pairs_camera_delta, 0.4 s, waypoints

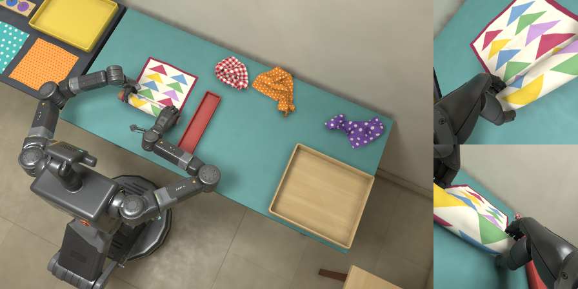R -230 -136 1696, 17 -10 98, 38 -91 -16, 49, tips 15 15 124, 21 78 125, 4 78 125, -13 78 122, -28 75 109. L -423 -230 1721, -20 65 73, -37 64 -67, 49, tips 15 -16 124, 21 -80 126, 4 -80 125, -13 -80 121, -28 -78 109. Base. Camera 1626, 1 -28 -96

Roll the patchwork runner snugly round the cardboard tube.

R: position x=+0 y=+0 z=+0 rotation rx=-0.1 ry=-0.1 rz=+0.1 grip=-15 thumb thumb_x=+1 thumb_y=+13 thumb_z=-2 index index_x=+0 index_y=-5 index_z=-1 middle middle_x=+0 middle_y=-3 middle_z=-1 ring ring_x=+0 ring_y=-2 ring_z=+0 little little_x=+0 little_y=+0 little_z=+0 | L: position x=+0 y=-1 z=-2 rotation rx=+7.0 ry=+3.5 rz=-1.0 grip=+13 thumb thumb_x=+0 thumb_y=+7 thumb_z=+0 index index_x=+0 index_y=-5 index_z=+0 middle middle_x=+0 middle_y=-4 middle_z=+0 ring ring_x=+0 ring_y=-4 ring_z=+0 little little_x=+0 little_y=-8 little_z=+0 | base forward=+0 left=+0 turn_left=+0.0
